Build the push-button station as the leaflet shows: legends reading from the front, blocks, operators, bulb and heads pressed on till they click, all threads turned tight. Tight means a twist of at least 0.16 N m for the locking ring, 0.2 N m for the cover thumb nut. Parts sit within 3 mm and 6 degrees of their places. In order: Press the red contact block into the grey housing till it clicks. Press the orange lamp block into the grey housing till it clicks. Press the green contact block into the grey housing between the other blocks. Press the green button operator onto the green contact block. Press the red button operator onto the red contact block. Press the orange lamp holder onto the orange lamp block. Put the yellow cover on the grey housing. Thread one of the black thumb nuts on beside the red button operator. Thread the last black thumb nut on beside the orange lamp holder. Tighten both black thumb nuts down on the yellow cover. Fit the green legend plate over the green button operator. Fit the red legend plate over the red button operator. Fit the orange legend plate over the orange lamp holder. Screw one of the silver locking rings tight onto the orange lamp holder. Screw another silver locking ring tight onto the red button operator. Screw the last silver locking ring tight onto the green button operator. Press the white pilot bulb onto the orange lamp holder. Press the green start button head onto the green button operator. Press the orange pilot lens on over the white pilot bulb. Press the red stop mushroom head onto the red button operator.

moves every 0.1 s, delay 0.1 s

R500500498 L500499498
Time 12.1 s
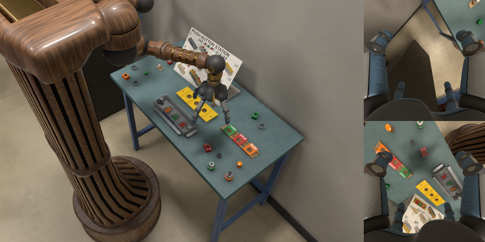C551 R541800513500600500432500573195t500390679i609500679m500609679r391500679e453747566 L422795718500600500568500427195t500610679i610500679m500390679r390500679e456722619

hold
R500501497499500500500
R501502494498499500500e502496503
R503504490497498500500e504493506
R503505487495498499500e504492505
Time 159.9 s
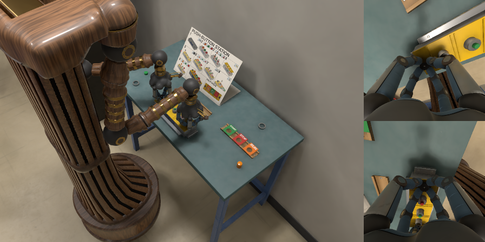C551 R516845524499600500400499509022t500479679i521500679m500521679r479501679e431790466 L477844574500600500577500437022t500521679i520499680m499480679r479500680e374792571

R499500500499547500500t500510496i490500494m500489494r514499493 L499499500500546500500t500488494i482501489r518499490
R499500500500547500500t500514493i485500490m500482490r521499489 L499499500499546500500i482502490m502515491
R499499500500547500500t500512494 L499499500499545500500i483502490
R499499500500547500500i485500491r518499490 L499498500500545500500
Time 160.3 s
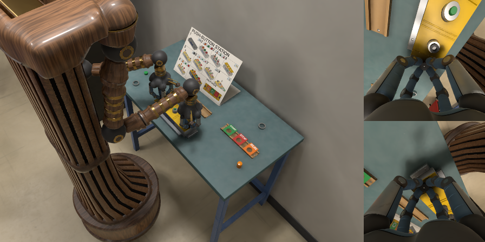C551 R516845524499600500432499573019t500481678i519500678m500520678r480501679e429790469 L477845574500600500517500402019t500519678i519499678m499481678r481500678e374792571

R499499500500547500500e495500512 L499498500500545499500
R499499500500547500500m499483491 L499499500500545499500
R499499500499547500500 L499499500500545500500
R499499500499547500500 L499498500500545500500
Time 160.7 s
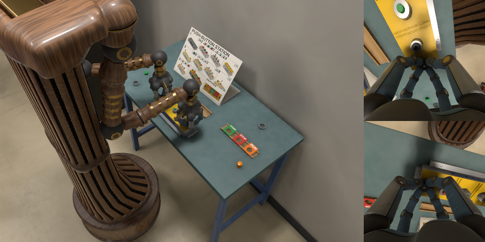C551 R516845524499600501499499600019t500481678i519500678m500520678r480501678e426790474 L477845574500600499450500414019t500519678i519499678m499481678r481500679e374792571

R499499500500547500500 L499498500500545500500
R499499500501547500500 L499499500501545500500i482503490m502515492r517498491
R499499499500547500500 L499499500501545500500
R499499499500547500500 L499498500500546500500
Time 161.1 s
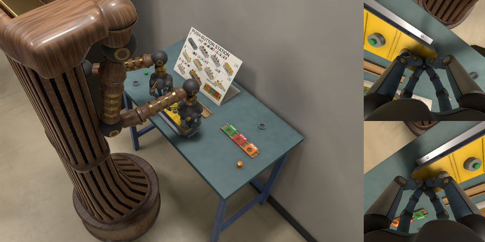C551 R516845524500600501566500575019t500481678i519500678m500520678r480500678e424789477 L477845574500600500406500467019t500519678i519499679m499481678r481500678e375792571

R499499500500547500500e495499514 L499499500500546500500
R499499500500547500500 L499499500500545500500
R499499499500547500500 L498499500500545500500
R499499499500547500500 L498499500500545500500
